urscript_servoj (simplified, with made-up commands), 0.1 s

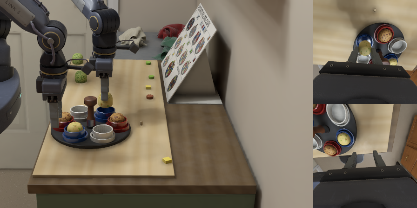R joints -7 10 -20 121 -22 47 3, 348 -300 117, 0 0 -100, -1 -100 0, 51. L joints -34 55 4 77 -22 62 50, 467 -91 104, 0 0 -100, -1 -100 0, 38. Torso joints 528. Base. Camera 532 -1518 682, 6 92 -39, 100 -5 3
right: servoj([-0.1264, 0.1760, -0.3530, 2.1176, -0.3883, 0.8210, 0.0510])
right: rq_move(137)
left: servoj([-0.6008, 0.9595, 0.0733, 1.3518, -0.3851, 1.0852, 0.8666])
left: rq_move(166)
set_torso([0.528])
set_base([0.000, 0.000, 0.0000])

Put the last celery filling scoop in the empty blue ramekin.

right: servoj([-0.1259, 0.1771, -0.3532, 2.1179, -0.3882, 0.8195, 0.0509])
left: servoj([-0.5943, 0.9680, 0.0788, 1.3590, -0.3946, 1.0714, 0.8734])
left: rq_move(171)
set_base([0.000, 0.000, -0.0002])
